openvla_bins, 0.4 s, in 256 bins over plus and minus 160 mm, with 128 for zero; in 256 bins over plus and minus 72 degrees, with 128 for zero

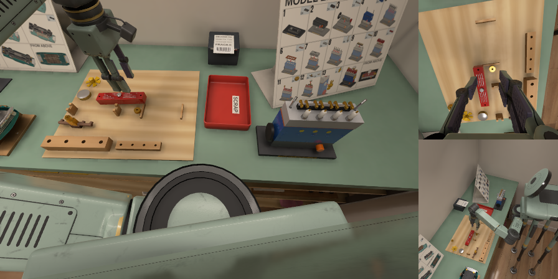R -233 -166 450, 1 49 87, -16 86 -48, 44. Base. Head -8 61. Camera 448, 0 -48 -88

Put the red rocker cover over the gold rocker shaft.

67 124 162 128 126 126 94 128 128 128 128 128
